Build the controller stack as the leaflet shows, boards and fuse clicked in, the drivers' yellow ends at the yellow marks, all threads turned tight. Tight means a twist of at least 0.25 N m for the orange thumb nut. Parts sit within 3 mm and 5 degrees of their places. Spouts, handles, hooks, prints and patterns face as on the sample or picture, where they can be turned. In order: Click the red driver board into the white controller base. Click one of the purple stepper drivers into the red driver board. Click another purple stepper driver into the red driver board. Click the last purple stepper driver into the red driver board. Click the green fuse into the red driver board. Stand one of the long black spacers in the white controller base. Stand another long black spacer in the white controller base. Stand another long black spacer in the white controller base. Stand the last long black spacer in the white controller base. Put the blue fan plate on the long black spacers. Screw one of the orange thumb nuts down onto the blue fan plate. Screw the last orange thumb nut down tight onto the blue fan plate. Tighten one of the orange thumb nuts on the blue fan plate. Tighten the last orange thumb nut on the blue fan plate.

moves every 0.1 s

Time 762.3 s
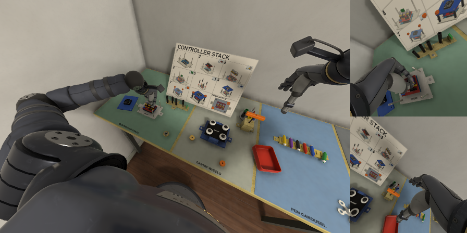C553 R591566319500600500545500589096t515488623i521606624m504606625r487607622l472604602e630554244 L471621362496599487474486405002t513465625i516443626m506455563r490457556l478458551e392571311 E527553

L498507500499499500500
hold
Lt505481493m500500499
L499506500t504486495i502514495
L499503500t501495499i501505499m500501500
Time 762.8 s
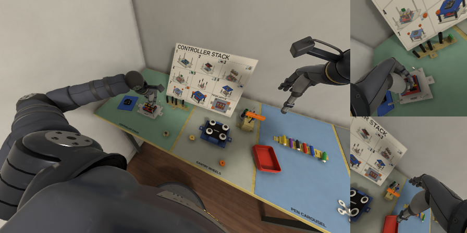C553 R591566319500600500545500589096t515488623i521606624m504606625r487607622l472604602e630554244 L471621362497599486474486404002t513465624i516443626m506455563r490457556l478459551e392571311 E527553

L500499500500500500500t500501500i500499500m500500501
L500498500t500502500i500498500
L500497500t500503500i499497500
L500494499t500504500i499496500
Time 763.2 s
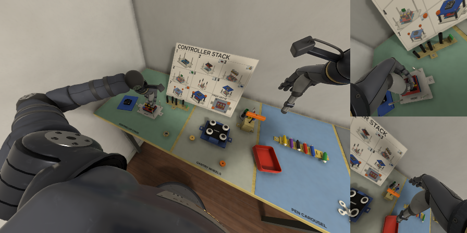C553 R591566319500600500545500589096t515488623i521606624m504606625r487607622l472604602e630554244 L471620362496599486474486404006t513468625i516440626m506455564r490457556l478459551e392571311 E527553

L500491499t501508500i499492499m500500502r500501502l501501504
L501485500501503500500t502505500m500502506r500502506l500501503
L504480501501507500500m500501504r500501505l501502506
L510479500501513499500t501500500i500499500m500503505l500501503
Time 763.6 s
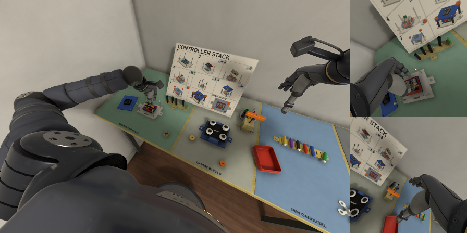C553 R591566319500600500545500589096t515488623i521606624m504606625r487607622l472604602e630554244 L471614362496599487470487405015t514474625i515433625m506456568r490459561l478460555e392569311 E527553

L516481499502519499500m500501504r500500502l500500503
L523484500503524499500m500501504r500500502l500500502
L529488501503527498500
L533494500502528497500m500499502r500500502
